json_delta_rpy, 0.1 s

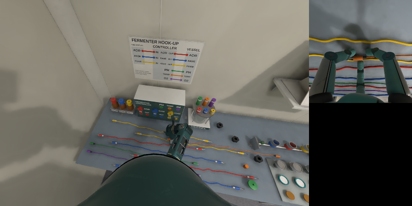R 435 -126 15, 0 0 -100, -64 -77 0, 30, tips 0 -24 152, 20 12 152, -20 12 151. Base. Camera 102 0 870, 62 -1 -79, -1 -100 0

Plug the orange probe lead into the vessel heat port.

{"arm": {"position": {"x": 0.0, "y": -0.1, "z": -0.5}, "grip": 0.15}}
